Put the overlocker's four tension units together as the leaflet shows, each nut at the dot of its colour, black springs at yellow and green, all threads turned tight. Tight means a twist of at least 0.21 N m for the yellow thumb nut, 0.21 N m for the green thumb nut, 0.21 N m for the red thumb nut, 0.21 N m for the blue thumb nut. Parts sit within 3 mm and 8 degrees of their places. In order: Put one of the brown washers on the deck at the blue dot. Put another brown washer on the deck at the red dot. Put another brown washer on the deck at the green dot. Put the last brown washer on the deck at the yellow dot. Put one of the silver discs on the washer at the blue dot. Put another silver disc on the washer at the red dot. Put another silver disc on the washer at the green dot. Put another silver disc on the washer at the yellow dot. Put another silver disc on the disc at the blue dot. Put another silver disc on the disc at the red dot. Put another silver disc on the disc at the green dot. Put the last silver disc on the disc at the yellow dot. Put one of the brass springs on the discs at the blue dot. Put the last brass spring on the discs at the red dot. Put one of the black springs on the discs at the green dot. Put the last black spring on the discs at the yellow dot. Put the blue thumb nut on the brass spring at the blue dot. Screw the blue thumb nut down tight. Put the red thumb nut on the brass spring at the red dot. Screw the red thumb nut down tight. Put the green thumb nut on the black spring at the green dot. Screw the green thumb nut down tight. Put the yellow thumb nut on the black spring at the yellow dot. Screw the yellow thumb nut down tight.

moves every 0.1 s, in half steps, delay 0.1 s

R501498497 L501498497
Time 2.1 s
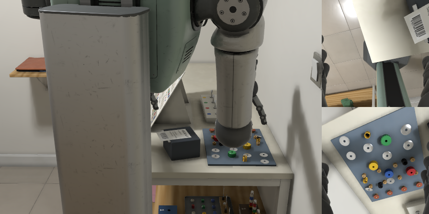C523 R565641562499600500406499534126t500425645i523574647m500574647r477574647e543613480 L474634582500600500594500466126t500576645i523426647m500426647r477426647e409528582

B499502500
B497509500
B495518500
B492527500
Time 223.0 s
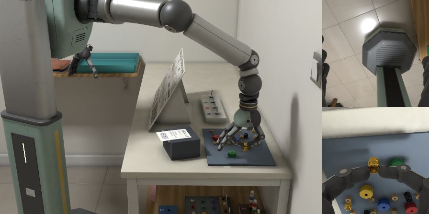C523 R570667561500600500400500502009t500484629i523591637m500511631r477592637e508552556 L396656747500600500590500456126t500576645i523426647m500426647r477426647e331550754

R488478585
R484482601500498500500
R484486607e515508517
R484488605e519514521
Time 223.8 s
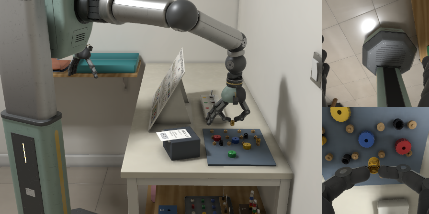C523 R565661600500600500400500502009t500484629i523591637m500511631r477592637e513553561 L396656747500600500590501456126t500576645i523426647m500426647r477426647e331550754

R484488607
R484488605
R484486605
R484486605500498500500
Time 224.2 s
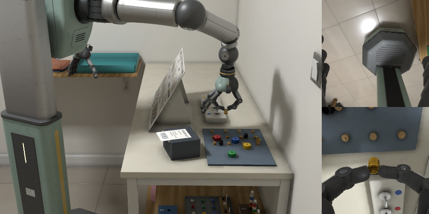C523 R562659627500600500400500501009t500484629i523591637m500511631r477592637e520554572 L396656747500600500590500456126t500576645i523426647m500426647r477426647e331550754

R482488605
R484490603
R486500591
R489510575
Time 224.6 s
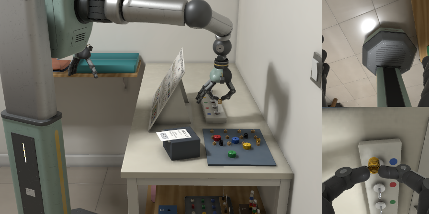C523 R559657650500600500400500500009t500484629i523591637m500511631r477592637e527556587 L396656747500600500590500456126t500576645i523426647m500426647r477426647e331550754

R492516540
R496518510
R498512496
hold
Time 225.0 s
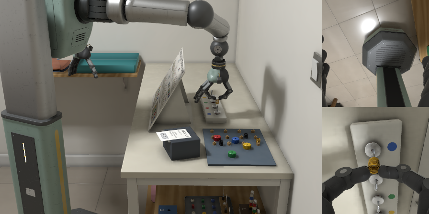C523 R558660657500600499400500500009t500484629i523591637m500511631r477592637e530558596 L396656747500600500590500456126t500576645i523426647m500426647r477426647e331550754

hold
hold
R498502502
R500504502e502496510
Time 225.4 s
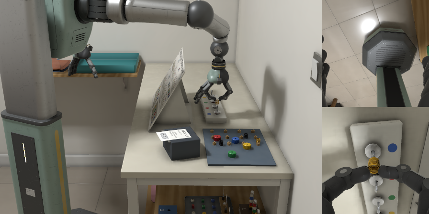C523 R558661657500600500400500500009t500484629i523591637m500511631r477592637e530558596 L396656747500600500590500456126t500576645i523426647m500426647r477426647e331550754

R500504500
R498502498
R496504498
R496504498
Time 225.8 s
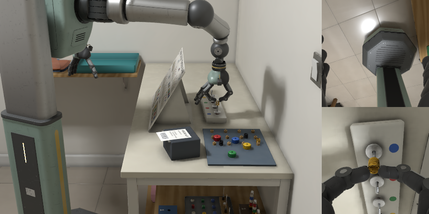C523 R558662657500600500400500500009t500484629i523591637m500511631r477592637e530558597 L396656747500600500590500456126t500576645i523426647m500426647r477426647e331550754

R496504500
R496506500
R498510498
R498514498
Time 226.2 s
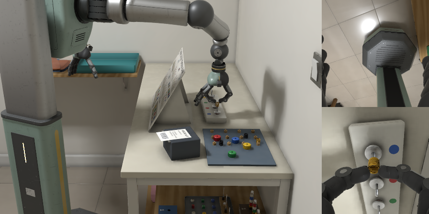C523 R558664657500600500400500500009t500484629i523591637m500511631r477592637e530558597 L396656747500600500590500456126t500576645i523426647m500426647r477426647e331550754

R498518498
R498518498
R498512498
R496506500t500502499m500498499r500499501
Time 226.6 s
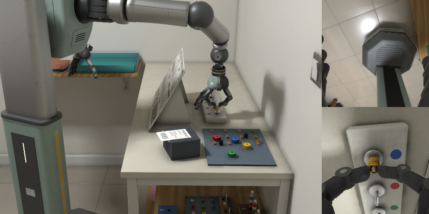C523 R558668657500600500400500500009t500484629i523591637m500511631r477592637e530559599 L396656747500600500590500456126t500576645i523426647m500426647r477426647e331550754

R496502500t500501500m500499500r500500501
Rt500499500m500501500r500501500
Rr500500499
Rt500498500m500502500r500499500
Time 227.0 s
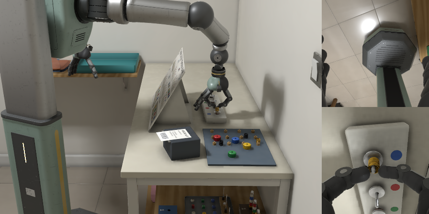C523 R558669657500600500400500500010t500484629i523591637m500511631r477592638e530559599 L396656747500600500590500456126t500576645i523426647m500426647r477426647e331550754

Rt500496500i500505497m500505500r500504497
Rt500494500i500507495m500508500r500508494
Ri500508494r500509494
Rt500497500i500507495r500507495
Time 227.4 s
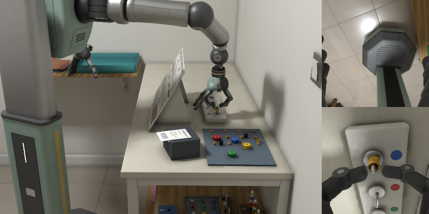C523 R558669657500600500400500500019t500480629i523596634m500517631r477596634e530559599 L396656747500600500590500456126t500576645i523426647m500426647r477426647e331550754

hold
Ri500503498r500502498
hold
Rr500502498
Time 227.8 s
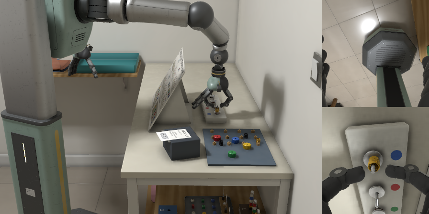C523 R558669657500600500400500500024t500478629i523602629m500520631r477601631e530559599 L396656747500600500590500456126t500576645i523426647m500426647r477426647e331550754

Rr500504497
hold
Rr500502498
hold
hold
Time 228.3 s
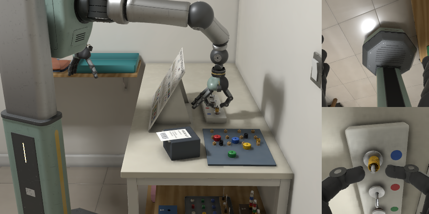C523 R558669657500600500400500500024t500478629i523603629m500520631r477603629e530559599 L396656747500600500590500456126t500576645i523426647m500426647r477426647e331550754

R498488498
R500476496
R507466480500504500500
R520466457500510500500
R533478431500518500500
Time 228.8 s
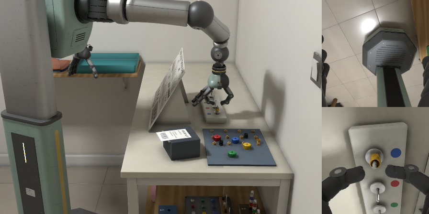C523 R559665656500600500400500501024t500478629i523603629m500520631r477603629e530558596 L396656747500600500590500456126t500576645i523426647m500426647r477426647e331550754

R542490412500526500500
R546498404500530500500
R546502406500532498500
R546502408500536498500
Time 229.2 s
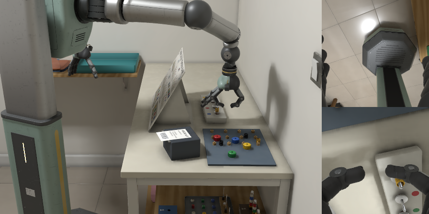C523 R568663638499600500402499519024t500478629i523603629m500520631r477603629e527557586 L396656747500600500590500456126t500576645i523426647m500426647r477426647e331550754

R546502406500536500500
R548502404500536500500
R546502406500534500500
R546502406500532498500
